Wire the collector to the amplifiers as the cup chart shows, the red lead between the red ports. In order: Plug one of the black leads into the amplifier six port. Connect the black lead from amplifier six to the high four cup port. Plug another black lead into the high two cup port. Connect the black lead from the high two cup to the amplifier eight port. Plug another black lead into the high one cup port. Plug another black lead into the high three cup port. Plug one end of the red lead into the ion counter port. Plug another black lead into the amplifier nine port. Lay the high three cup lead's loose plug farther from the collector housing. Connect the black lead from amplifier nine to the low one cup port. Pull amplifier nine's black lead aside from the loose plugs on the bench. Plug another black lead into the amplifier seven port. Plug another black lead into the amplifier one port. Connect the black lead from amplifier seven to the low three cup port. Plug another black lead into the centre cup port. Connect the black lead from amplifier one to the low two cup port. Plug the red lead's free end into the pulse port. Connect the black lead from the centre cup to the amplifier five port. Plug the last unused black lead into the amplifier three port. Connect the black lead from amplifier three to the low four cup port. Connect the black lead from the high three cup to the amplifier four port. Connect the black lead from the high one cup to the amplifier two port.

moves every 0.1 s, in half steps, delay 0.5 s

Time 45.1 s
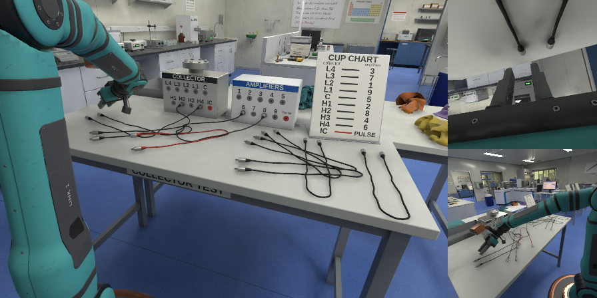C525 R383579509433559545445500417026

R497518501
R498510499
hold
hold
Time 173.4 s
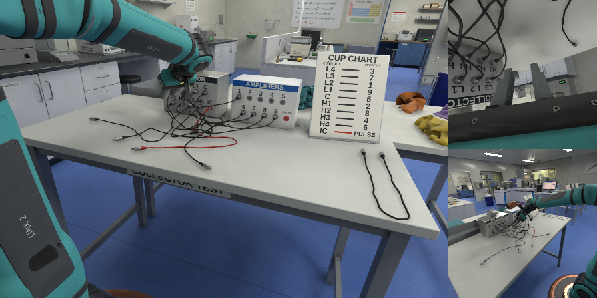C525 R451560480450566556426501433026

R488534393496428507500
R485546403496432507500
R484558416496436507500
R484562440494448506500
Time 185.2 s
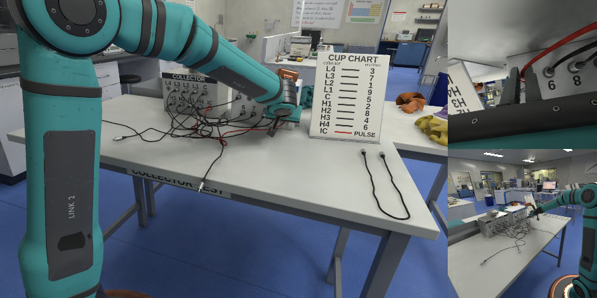C525 R557582482528559576406500535008

hold
hold
hold
R497492498
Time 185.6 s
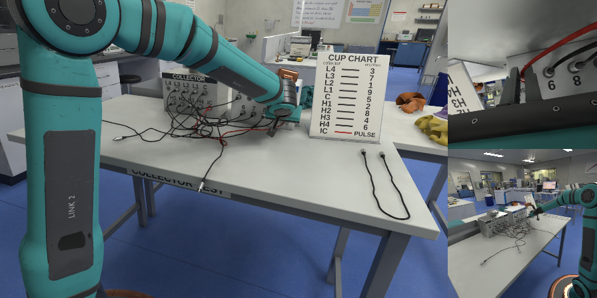C525 R557582482528559576406500535008

R497474494498506499500
R497454489497514501500
R495440481495524501500
R493440477494532503500
R492440474494536503504
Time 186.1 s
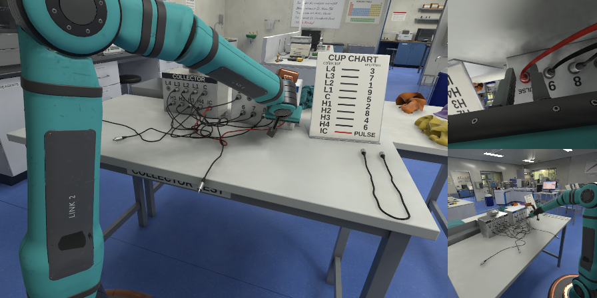C525 R557582482528559576406500535022

R492442470494540503500
R489448463492542505500
R485452459492542505500
R480460451492544505500
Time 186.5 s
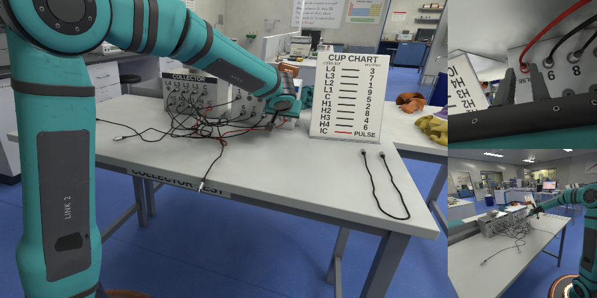C525 R557577481533561572409500541022

R474468441493548508500
R469478431493554508500
R461486424492560509500
R456494421492566509500
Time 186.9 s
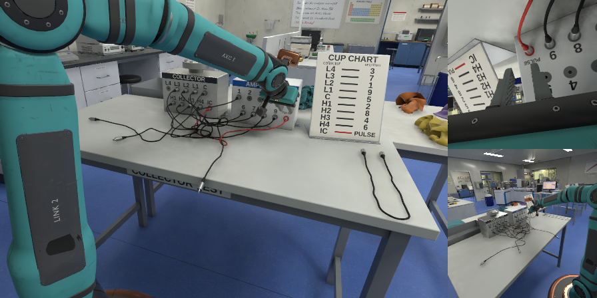C525 R556567476546565561420500561026

R453498419494568510500
R450502420496568511500
R449504421496568511500
R445506424497568512500
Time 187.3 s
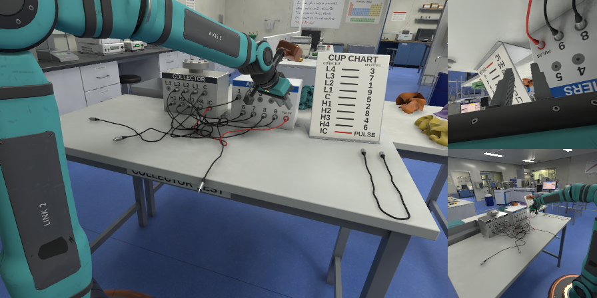C525 R552562467558569543440500580026

R443508427499570513500
R440508428499570513500
R439508430499568513500
R438508431502568513500
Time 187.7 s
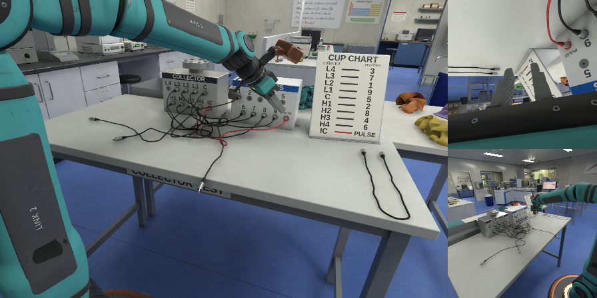C525 R544562453565574517475499597026

R435508434502568513500
R433508433503568511500
R432508434503568511500
R432506434504570509500
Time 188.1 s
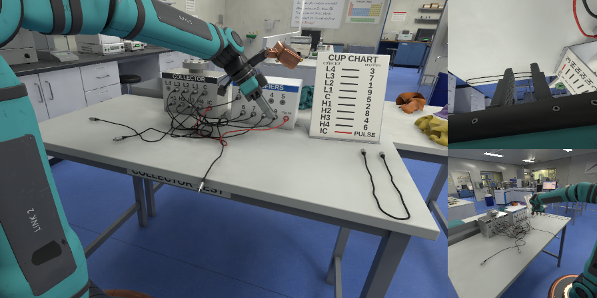C525 R535563441561579491516499599026

R431506436506570510500
R431506436505568508500
R429508435505568508500
R426508436506568506500
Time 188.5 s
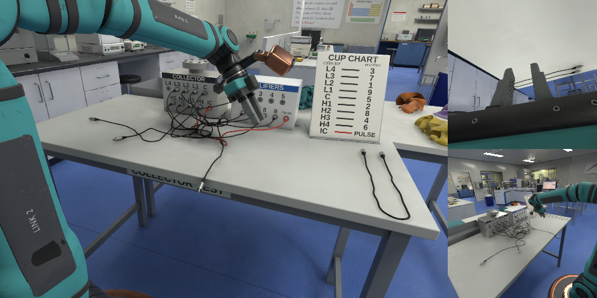C525 R524564429548582470554499584026

R425510435506568506500
R424514432507568504500
R426524433507568504500
R427534434507568504500
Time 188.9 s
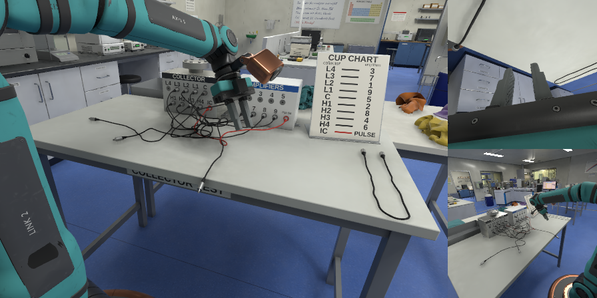C525 R512565417528586457586498551026

R436550439507564504500
R447560448505558503500
R462560462503544502500
R477550475502530501500
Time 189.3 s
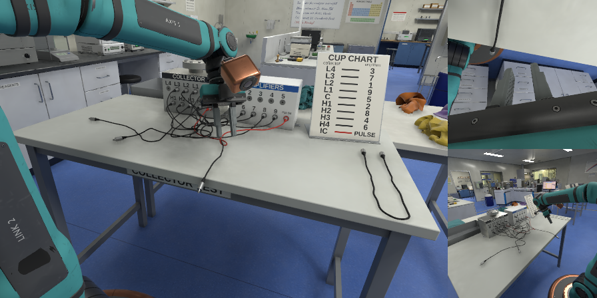C525 R501567407510588453598498518026

R488532486502516501500
R495514492
hold
hold
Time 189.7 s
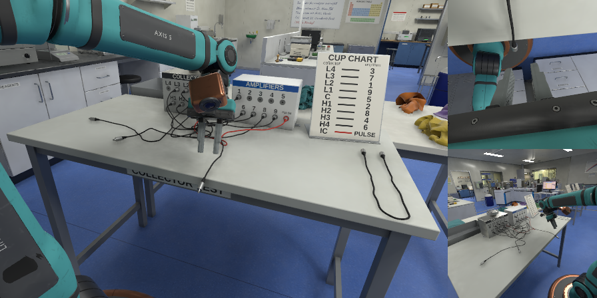C525 R490575396492590456598499479026

hold
hold
hold
R501500498
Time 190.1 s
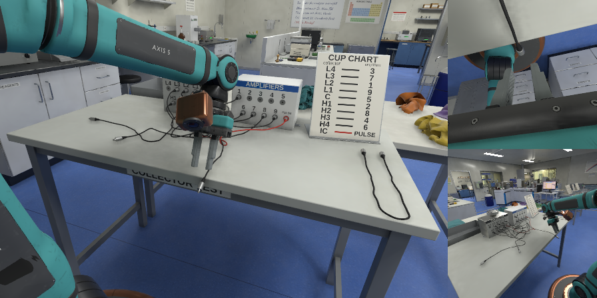C525 R487582393486590459594499466026

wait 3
R495516492497498501500
R493534489496498502500
R494548487496498502500
R496548491
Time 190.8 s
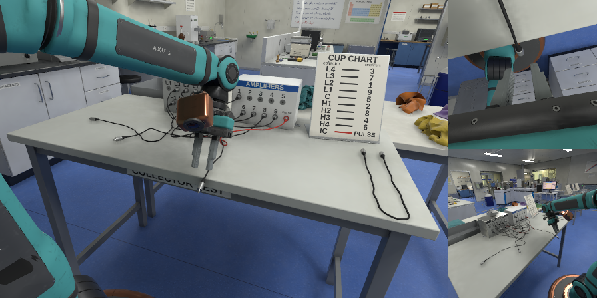C525 R487582393485590459594500466026

R498542496
R500532500
R501520503
hold
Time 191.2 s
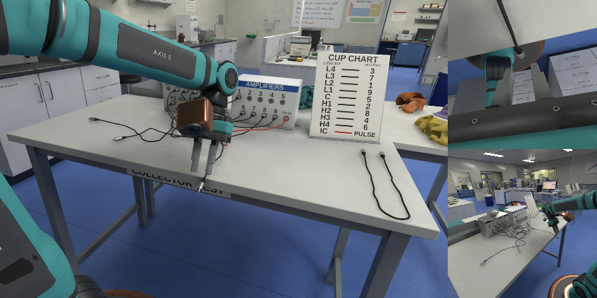C525 R486586392485589458594500466026

hold
hold
R498498499500500500473
hold
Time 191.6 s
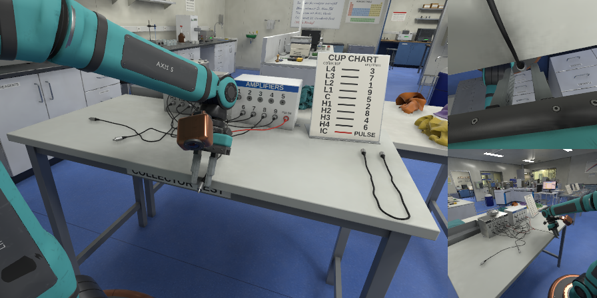C525 R486593392485589457594500467026

hold
hold
hold
hold
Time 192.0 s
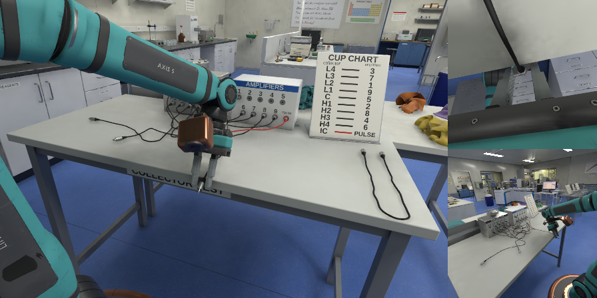C525 R487594392485589457594500467023

R501478498500494500500
R505454499500484500500
R515430506498466499500
R527422518497450501500
R541430536496440500500
R553444548496434500500
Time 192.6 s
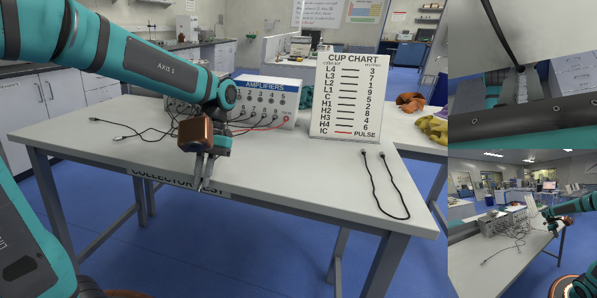C525 R486594392485589457594500467012

R560460556494432499500
R562470560494432499500
R563478563495432497500
R561482562496432495500
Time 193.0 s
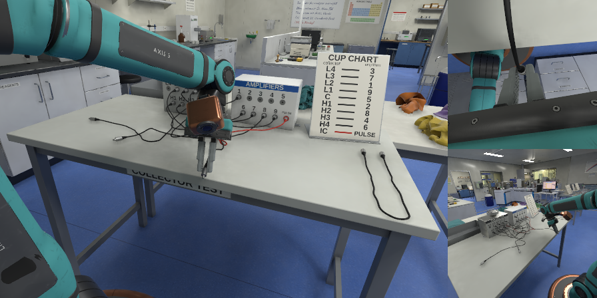C525 R490583394494588454599500488012

R560484561496432495500
R560484561496432495500
R557484561497432494500
R557484561498430492500
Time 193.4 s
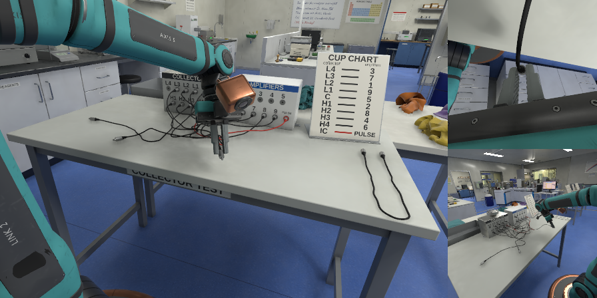C525 R500576404513587452596501528012

R555484560498430492500
R554486562496430491500
R551486563497432489500
R550486564499432490500
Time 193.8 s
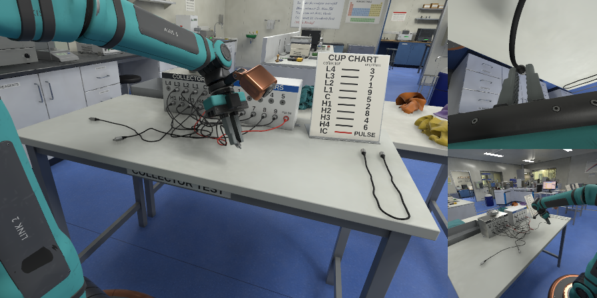C525 R511573415533585459577501564012

R549486566500432488500
R547486567502432489500
R546486569503432488500
R545486570504432486500
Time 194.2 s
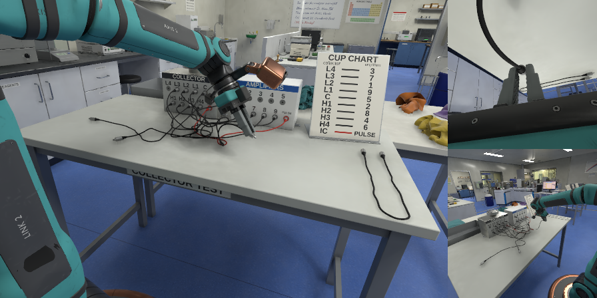C525 R521570425551582474544501590012

R544486572505432487500
R541488573507432488500
R540486574507430488500
R539486576510432487500
